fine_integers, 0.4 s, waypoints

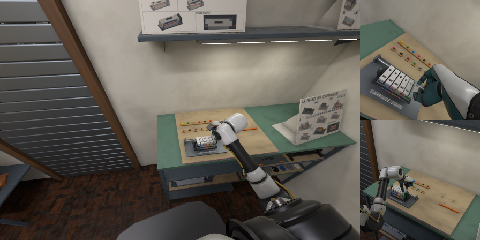R 437 -362 111, -3 1 -100, 98 -17 -3, 12, tips 15 28 125, 15 65 126, 6 44 74, -10 40 66, -21 39 60. Base. Camera 74 -30 665, 69 -22 -69, -31 -95 0
43666,-36209,11050,-23852,-20056,330,1152,1484,2789,12461,1542,6507,12575,645,4376,7396,-980,3987,6605,-2142,3908,5958,0,0,0

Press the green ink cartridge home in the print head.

43518,-36149,8678,-23910,-19964,304,1181,1501,2840,12425,1528,6492,12581,637,4327,7408,-1016,3997,6619,-2110,3908,5918,0,2,1
